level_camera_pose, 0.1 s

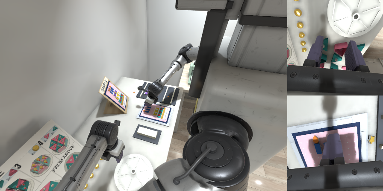R -1 724 709, -35 93 13, 34 0 94, 0. L -147 579 271, 0 100 0, 94 0 -34, 44. Base. Camera 763, -2 67 74, 100 4 0
R500681427465593513534500594000 L463645318500600500594500466044 B500500500

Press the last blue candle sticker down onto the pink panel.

hold
